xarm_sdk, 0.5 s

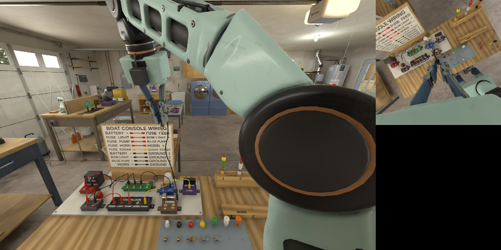R 419 225 558, 34 -9 -94, -23 -97 1, 11. Base. Camera 13 136 681, 94 1 -34, 1 -100 0
arm.set_servo_cartesian([419.1, 224.7, 558.2, 179.6, -20.5, -13.3])
arm.set_gripper_position(65)
base.move(0.0, 0.0, 0.0)

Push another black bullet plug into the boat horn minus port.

arm.set_servo_cartesian([369.6, 327.4, 538.6, 179.9, -20.1, -7.4])
arm.set_gripper_position(0)
